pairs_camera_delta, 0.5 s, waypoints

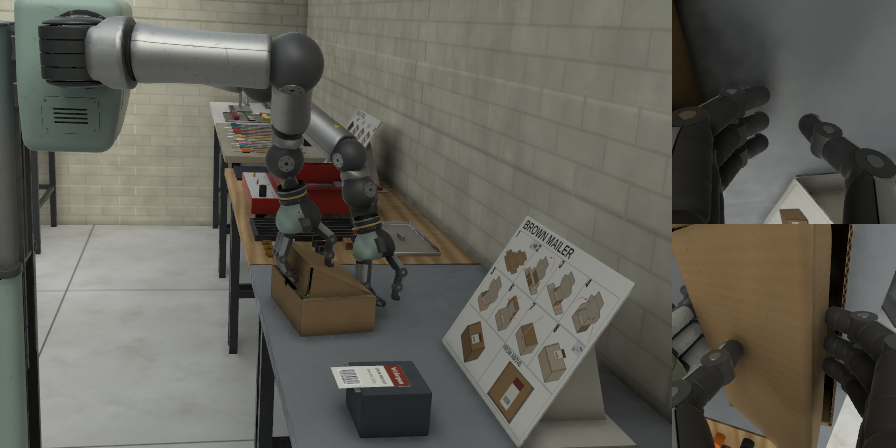R -55 88 1702, 20 93 32, -93 28 -24, 64, tips 0 -42 145, 23 39 147, 0 39 147, -23 39 147. L 108 156 1773, 25 97 9, 92 -26 30, 23, tips 0 21 145, 23 -20 147, 0 -20 147, -23 -20 147. Base. Camera 1415, 5 -97 -24

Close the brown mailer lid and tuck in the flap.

R: position x=-15 y=+13 z=-2 rotation rx=-0.9 ry=-0.8 rz=+3.0 grip=+2 thumb thumb_x=+0 thumb_y=-1 thumb_z=+0 index index_x=+0 index_y=+1 index_z=+0 middle middle_x=+0 middle_y=+1 middle_z=+0 ring ring_x=+0 ring_y=+1 ring_z=+0 | L: position x=+3 y=+0 z=+2 rotation rx=+0.0 ry=+0.0 rz=+0.0 grip=+1 thumb thumb_x=+0 thumb_y=+0 thumb_z=+0 index index_x=+0 index_y=-1 index_z=+1 middle middle_x=+0 middle_y=-1 middle_z=+0 ring ring_x=+0 ring_y=-1 ring_z=+0 | base forward=+0 left=+0 turn_left=+0.0
